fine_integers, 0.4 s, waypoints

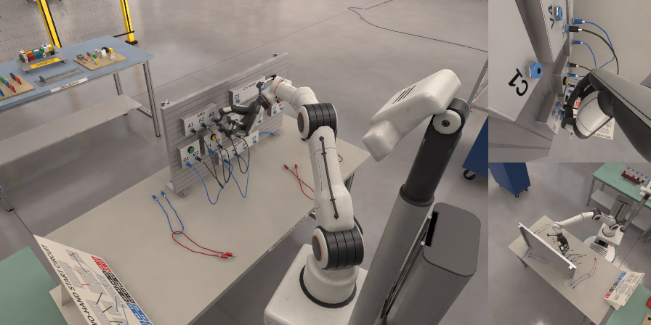R 688 -322 329, 71 70 5, -7 14 -99, 0, tips 25 51 155, 27 78 157, 9 64 89, -15 61 79, -31 60 72. Base. Camera -31 654 1093, 40 -67 -63, -85 -52 1
68817,-32231,32946,-13754,6937,-5132,0,2450,5149,15495,2656,7799,15701,945,6390,8899,-1464,6093,7938,-3137,5981,7223,0,0,0

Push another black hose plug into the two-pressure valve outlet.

68864,-32219,32976,-13800,6818,-5141,18,2656,6752,14693,2927,6241,14806,946,6394,8892,-1498,6142,7903,-3027,5876,7289,22,83,0
